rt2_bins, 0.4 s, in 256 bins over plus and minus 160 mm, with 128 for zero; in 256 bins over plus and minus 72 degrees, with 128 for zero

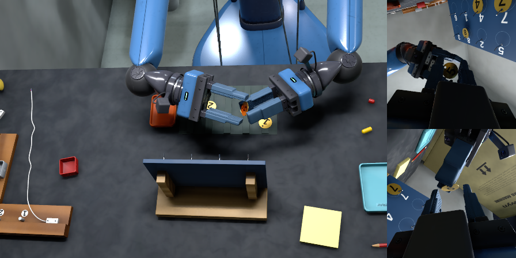R 664 -60 995, 38 92 -1, -71 30 64, 42. L 661 -38 974, 43 -90 3, 83 40 39, 29. Camera 1127 -4 1883, -43 -15 -89, -1 99 -16

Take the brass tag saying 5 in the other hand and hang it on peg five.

0 128 129 127 128 128 128 198 128 128 128 128 128 128 199
